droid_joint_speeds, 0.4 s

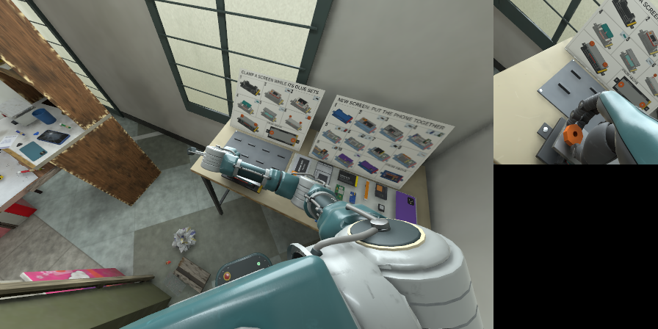R joints 32 21 -55 98 0 -99 86, 532 -69 60, 0 0 -100, 79 -61 0, 17, tips 3 31 122, 25 62 125, 6 65 125, -10 42 56, -22 41 51. Torso joints 839. Base. Head -18 57. Camera 122 -23 692, 51 -17 -84, -32 -95 0

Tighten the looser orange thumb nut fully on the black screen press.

[-0.02, 0.05, -0.01, 0.04, 0.03, 0.13, -0.10, 0.97, 0.008, 0.001, -0.005, 0.000, 0.000, 0.000, 0.000, 0.000, 0.000, 0.001, 0.002, -0.002, 0.000, 0.000, 0.000, 0.000, 0.001, 0.000, -0.002, 0.00, 0.00]
